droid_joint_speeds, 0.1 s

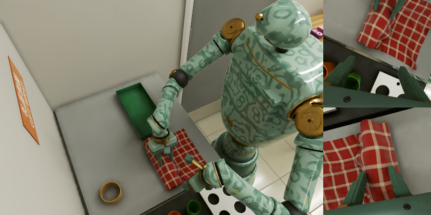R joints 55 5 -58 77 90 -105 -8, 473 50 67, -3 34 -94, 99 13 1, 42. L joints 34 40 -27 120 108 -123 21, 419 192 146, 13 -35 -93, -94 -34 0, 82. Torso joints 393. Base. Camera 661 468 1026, -22 -57 -79, -94 35 1

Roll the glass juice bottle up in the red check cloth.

[-0.10, 0.16, -0.08, 0.42, 0.03, -0.07, 0.28, 0.62, 0.00, 0.00, 0.00, 0.00, 0.00, 0.00, 0.00, 0.26, 0.000, 0.000, 0.000, 0.00]
